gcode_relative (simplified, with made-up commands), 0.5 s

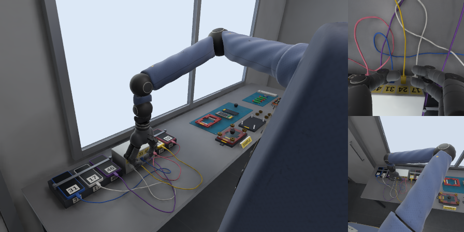R 671 -82 81, 5 1 -100, 1 100 1, 23, tips 0 -24 159, 15 22 160, -15 22 160. Base. Camera 39 439 707, 59 -68 -44, -74 -67 4

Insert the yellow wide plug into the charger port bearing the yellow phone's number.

G91 G1 X2.2 Y1.5 Z71.7 A0.0 B-1.4 C0.0 S69.1
M100 (thumb) 0.0 -16.3 15.9
M100 (index) 0.0 16.7 16.4
M100 (middle) 0.0 16.8 16.4
